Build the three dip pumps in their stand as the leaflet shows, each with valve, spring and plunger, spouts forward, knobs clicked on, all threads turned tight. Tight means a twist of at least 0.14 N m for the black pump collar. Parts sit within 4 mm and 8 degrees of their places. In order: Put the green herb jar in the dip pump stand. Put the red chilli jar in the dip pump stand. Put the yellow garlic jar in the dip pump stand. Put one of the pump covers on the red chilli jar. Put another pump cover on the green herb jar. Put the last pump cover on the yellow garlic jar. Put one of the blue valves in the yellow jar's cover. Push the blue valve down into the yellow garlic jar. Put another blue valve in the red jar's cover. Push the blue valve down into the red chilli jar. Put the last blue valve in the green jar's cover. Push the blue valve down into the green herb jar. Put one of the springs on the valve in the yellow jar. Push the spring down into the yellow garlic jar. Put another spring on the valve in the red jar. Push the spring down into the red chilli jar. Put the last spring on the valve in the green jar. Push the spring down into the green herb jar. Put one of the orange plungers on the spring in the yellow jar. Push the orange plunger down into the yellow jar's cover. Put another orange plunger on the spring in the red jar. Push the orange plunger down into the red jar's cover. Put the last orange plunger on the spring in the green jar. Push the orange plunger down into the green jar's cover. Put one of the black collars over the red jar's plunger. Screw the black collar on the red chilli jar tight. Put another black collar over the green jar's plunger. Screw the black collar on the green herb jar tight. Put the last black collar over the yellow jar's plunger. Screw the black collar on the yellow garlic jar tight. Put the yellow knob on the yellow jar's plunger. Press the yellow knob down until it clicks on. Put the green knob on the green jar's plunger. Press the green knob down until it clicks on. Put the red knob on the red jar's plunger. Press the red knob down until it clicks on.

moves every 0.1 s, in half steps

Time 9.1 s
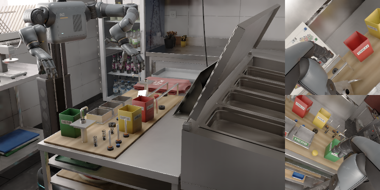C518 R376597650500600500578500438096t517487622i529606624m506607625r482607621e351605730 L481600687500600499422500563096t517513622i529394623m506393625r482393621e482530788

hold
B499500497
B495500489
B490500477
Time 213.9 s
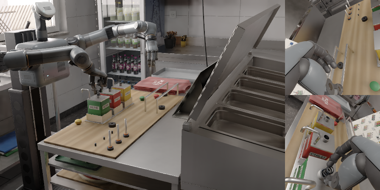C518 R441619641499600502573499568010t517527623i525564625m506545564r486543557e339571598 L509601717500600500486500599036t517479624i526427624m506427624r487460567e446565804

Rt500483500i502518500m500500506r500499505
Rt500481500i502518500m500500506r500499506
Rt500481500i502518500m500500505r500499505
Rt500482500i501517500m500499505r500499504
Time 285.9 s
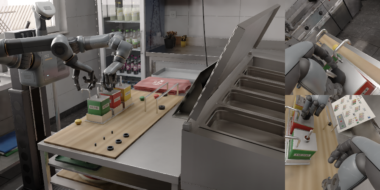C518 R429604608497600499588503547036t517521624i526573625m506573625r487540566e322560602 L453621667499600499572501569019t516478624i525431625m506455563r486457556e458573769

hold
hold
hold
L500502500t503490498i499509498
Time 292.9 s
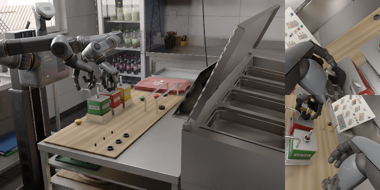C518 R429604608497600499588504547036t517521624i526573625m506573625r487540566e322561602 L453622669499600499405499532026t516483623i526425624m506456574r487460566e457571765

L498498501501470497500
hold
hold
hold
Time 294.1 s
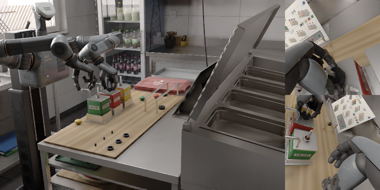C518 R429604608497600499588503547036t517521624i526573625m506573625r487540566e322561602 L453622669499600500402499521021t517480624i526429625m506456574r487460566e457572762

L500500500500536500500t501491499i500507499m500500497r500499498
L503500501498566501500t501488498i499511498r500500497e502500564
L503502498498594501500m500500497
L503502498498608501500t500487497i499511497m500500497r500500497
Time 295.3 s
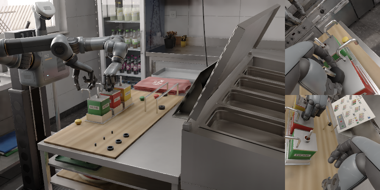C518 R429604609497600499588503547036t517521624i526573625m506573625r487540566e322560602 L453622668500600499553501585017t516477624i526430624m506456565r487459558e458579775

L495500496499566503500
hold
L496500500500504500500
hold
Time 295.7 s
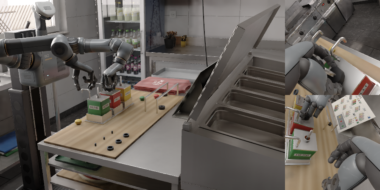C518 R429604608497600499588503547036t517521624i526573625m506573625r487540566e322560602 L453622667500600499575501566018t516477624i526430624m506455564r487458557e458582768

L497500499
Lt502492499i500507499r500499500
Lt501498500i500502500r500499500
L497500502501494502500t500501500i500499500r500501500
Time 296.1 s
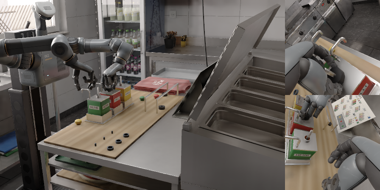C518 R429604608497600499588503547036t517521624i526573625m506573625r487540566e322560602 L453622667500600499575501566019t516478624i526430625m506455564r486457557e458582768

L497500502501480502500t500501500i500498500r500501500
L499500503502460499500t500501500i500498500
L502500503502430499500t500502500i500497500
L502500503500408500500t501503500i500497500
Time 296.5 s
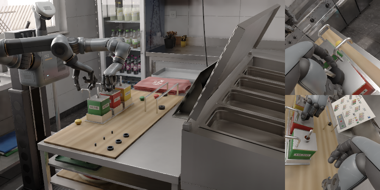C518 R429604608497600499588503547036t517521624i526573625m506573625r487540566e322560602 L453622668499600500552500586022t515480624i526427625m506455564r487458557e458580775

L502498503499404498500m500500501
L501498502499406498500t501503500m500501505r500501505
L501500502500406500500i500499500m500500506
L499500503500404500500i500499500m500500506r500501505
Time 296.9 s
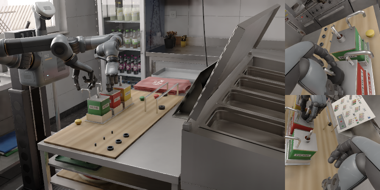C518 R429604608497600499588503547036t517521624i526573625m506573625r487540566e322560602 L453622668499600500483500599026t516483624i526425625m506456568r487459561e456575783

L499500503500402500500m500500506r500500505
L498498501500396500500i500499500m500500505r500500505
L498498501502390499500
L497498502501388497500m500500502
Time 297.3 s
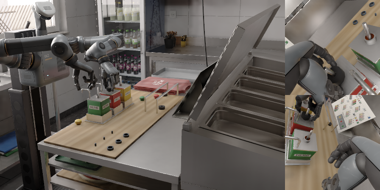C518 R429604609497600499588504547036t517521624i526573625m506573625r487540566e322560602 L453622669498600499419499559027t516484624i526424625m506456574r487460566e458576773

L497500502501406497500
L498500501503448498500e497494446
hold
hold
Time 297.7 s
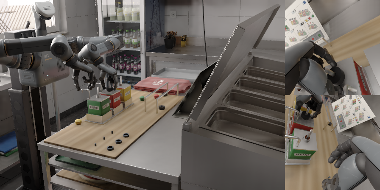C518 R429604608497600499588503547036t517521624i526573625m506573625r487540566e322560602 L452622669499600499402500519027t516484624i526424625m506456575r487460567e457575761

L501500502500500500500
L500500500
hold
Lt501495500i500504500
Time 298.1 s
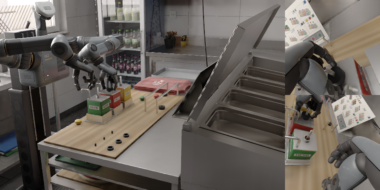C518 R429604608497600499588503547036t517521624i526573625m506573625r487540566e322560602 L452622669499600499402500519027t516484624i526424625m506456575r487460567e457575761

Lt501494500
L502498499i499504500
L501498497500502500500t500495499i500499500
Lt500499499i500501500
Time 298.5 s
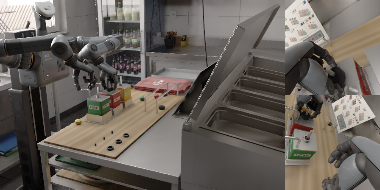C518 R429604608497600499588503547036t517521624i526573625m506573625r487540566e322560602 L452622669499600499402500520021t517479624i526427625m506456575r487460567e457575761

L500500500500502500500t500495499i499504499m500500499r500500499
L502500499500508500500t501494499i500507499m500500497r500500497
L502500499500522500500t501495499i500504499
L502500499498542501500m500500497r500500497
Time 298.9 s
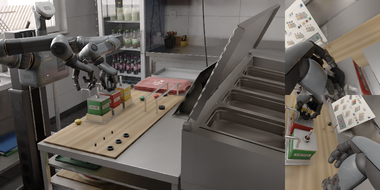C518 R429604608497600499588503547036t517521624i526573625m506573625r487540566e322560602 L453622668500600500404500528019t517478623i526429624m506456572r487459564e458575763

L502500499498576501500i500503500m500500497r500500497
L503500498498600501500t500494499i500504499m500500497r500500497e496500581
L504500500498610501500t500492499i500505499m500500497r500500497
L503500498498608501500t500491499i500506499m500500497r500500497
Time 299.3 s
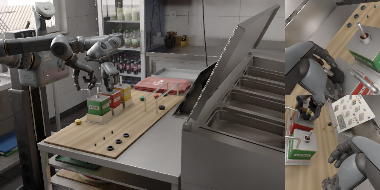C518 R429604609497600499588503547036t517521624i526573625m506573625r487540566e322560602 L453622668499600500442500581019t517478623i526429624m506456569r487459561e457576778

L502500496498600501500t500490499i500507499m500500497e493484532
L502500496498596501500t500490498i500509498m500500497r500499498
L502500496498592501500t500489498m500500497r500499498
L500502496498592501500i499509498
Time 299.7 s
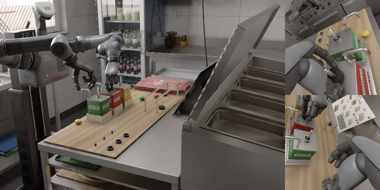C518 R429604609497600499588503547036t517521624i526573625m506573625r487540566e322560602 L453622668500600500510500599018t517477623i526430624m506456565r487459558e456574781

L497500495499598503500m500499498r500499499
L495500496499606503500r500499499
L495500496499586503500
L495500496499544503500
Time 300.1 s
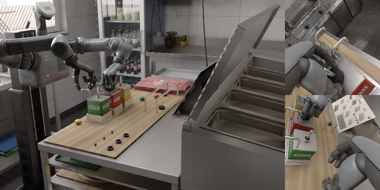C518 R429604609497600499588504547036t517521624i526573625m506573625r487540566e322560602 L453622667500600499572501570018t517477623i526430624m506455563r486458557e458581769

hold
hold
hold
Lt501491498i500507498
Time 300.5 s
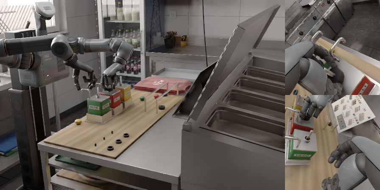C518 R429604609497600499588503547036t517521624i526573625m506573625r487540566e322560602 L453622667499600499575501566018t516477623i526430624m506455563r486458557e458581767

L498500497500496500500t500497500i500503500
L498500497500482500500t500501500i500499500e498488517
L499500498500464500500t500501500
L500502500502436499500t500501500i500498500
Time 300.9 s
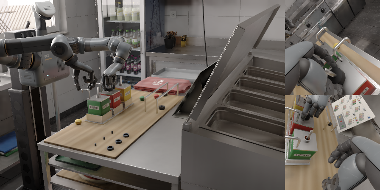C518 R429604608497600499588503547036t517521624i526573625m506573625r487540566e322560602 L453622667500600499561501580022t516480624i526429624m506455563r486458557e458579771

L501502502503414501500t500501500i500497500
L499500503500406500500t500502500i500497500
L499498503500408500500t501502500i500498500
L499498503500410500500
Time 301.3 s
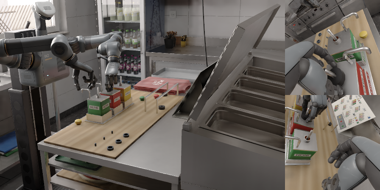C518 R429604609497600499588503547036t517521624i526573625m506573625r487540566e322560602 L453622668499600500497500600025t516482624i526426624m506455563r486458557e456573781

L499500503500406500500m500501502r500501502e499498503
L499502503499402498500t500501500i500499500m500501506r500501505
L498500501499396498500m500502507r500502506
L498498501502392499500m500501507r500502506
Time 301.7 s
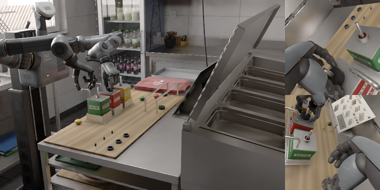C518 R429604609497600499588504547036t517521624i526573625m506573625r487540566e322560602 L453622668499600499430500571026t517483624i526425624m506457569r487459562e457573778

L498498501502388499500m500500506r500501505e505492412
L497500502502396499500i500499501r500500504
L497500502502434496500
L498498501
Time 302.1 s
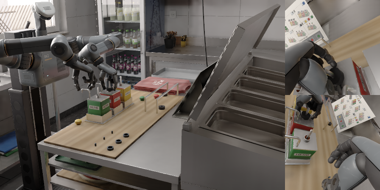C518 R429604608497600499588503547036t517521624i526573625m506573625r487540566e322560602 L452622668500600499402500519027t517483624i526424625m506456574r487460566e457573761

Lm500500501
L501500502501500502500
hold
Lt500497500i499504500
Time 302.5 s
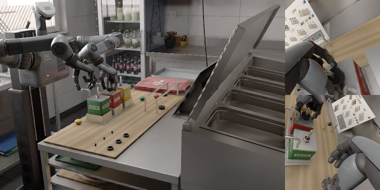C518 R429604608497600499588503547036t517521624i526573625m506573625r487540566e322560602 L452622668499600499402499519027t517483624i526424625m506456575r487460566e457573760

L498500501t500495500i499507500
Lt500495500
L500498504500502500500t500495500i499507500
Lt500499500i500502499
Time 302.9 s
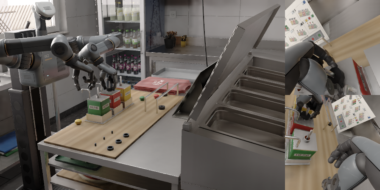C518 R429604608497600499588503547036t517521624i526573625m506573625r487540566e322560602 L452622669499600500402499520020t517479624i526429626m506456575r487460566e457573761

L499500503500502500500t500496499i499507498m500500499
L498500501500504500500t501492498i499511497m500500497r500500497
L500500500500516500500t501488497i499514496
L503500501500534500500m500500497r500500497
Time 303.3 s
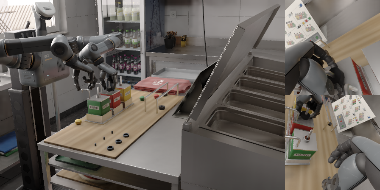C518 R429604608497600499588503547036t517521624i526573625m506573625r487540566e322560602 L452622668499600500404499528018t517478623i526431625m506456572r487460564e457573762

L503500501498566501500i499513497m500500497r500500497
L502500499498596501500m500500497r500500497e499500586
L502500499498610501500m500500497
L502500499498610501500m500500497r500500497
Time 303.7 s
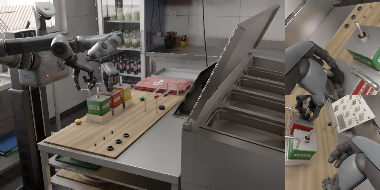C518 R429604609497600499588503547036t517521624i526573625m506573625r487540566e322560602 L453622668499600500445499584018t516478623i526431625m506456569r487460561e457573777

L502500499498602501500
L502500499498596501500m500500497r500499497
L501500497498594501500
L501498497498592501500
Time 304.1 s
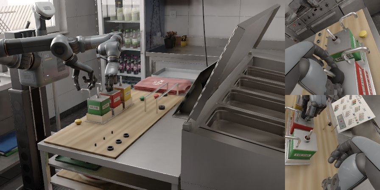C518 R429604608497600499588503547036t517521624i526573625m506573625r487540566e322560602 L453622668500600500514500599018t516479623i526431625m506456566r487459558e456574782

L500498496498596501500m500499498r500499499e509542456
Re500500500 L498500497499602503500
L495498499499596503500e508536429
L495498499499558503500
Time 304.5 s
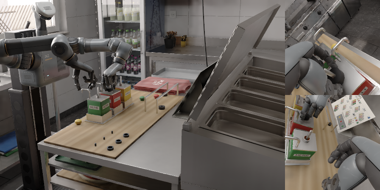C518 R429604608497600499588504547036t517521624i526573625m506573625r487540566e322560602 L453622667500600499573501569019t516479623i525432625m506455564r487458557e458581770

hold
hold
Lt501489498i499510497m500500499r500499499
Lt501493500i499506499
Lt501497500i500503499
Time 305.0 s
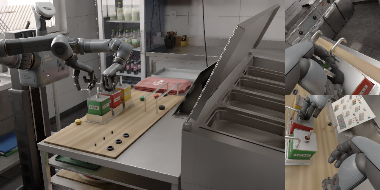C518 R429604608497600499588503547036t517521624i526573625m506573625r487540566e322560602 L453622667499600499575501566020t516480623i525432625m506455563r486457556e458583768

Lt500499500i500500501m500500501r500501501
L497498499500490500500t500500499i500499500m500500501
L497498499500476500500t500501500i500498500
L500500500500452500500t500501499i500498499
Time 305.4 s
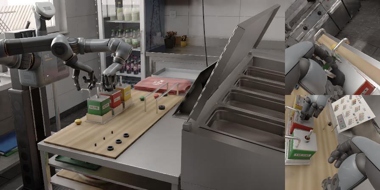C518 R429604608497600499588503547036t517521624i526573625m506573625r487540566e322560602 L452622667499600500566501575024t515483623i526430625m506455564r487458557e458582770

L501500502500424500500t501501500i501497500
L502498503500406500500t501503500i500494500m500501504r500501503
L500498504500404500500t502504501m500500506r500501505
L499500503500406500500t501502501m500500506r500502506
